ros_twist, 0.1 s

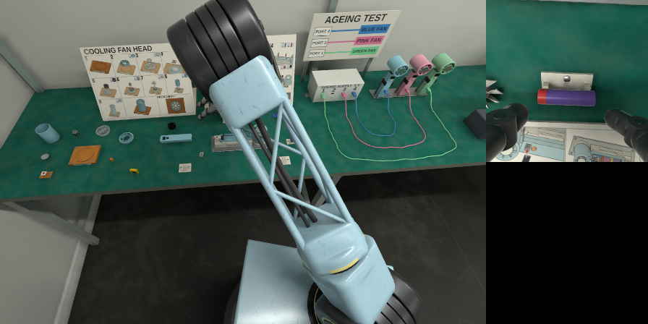R 745 418 52, 30 8 -95, -26 97 0, 77, tips 0 -51 176, 30 124 157, 0 49 178, -30 125 157. Camera 9 216 796, 54 10 -83, 18 -98 0

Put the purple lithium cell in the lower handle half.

twist: {linear: {x: 0.002, y: 0.004, z: -0.031}, angular: {x: 0.00, y: 0.00, z: 0.09}}
gripper: {position: 0.077}
thumb: {thumb_x: 0.000, thumb_y: 0.000, thumb_z: 0.000}
index: {index_x: 0.000, index_y: 0.000, index_z: 0.000}
middle: {middle_x: 0.000, middle_y: 0.000, middle_z: 0.000}
ring: {ring_x: 0.000, ring_y: 0.000, ring_z: 0.000}
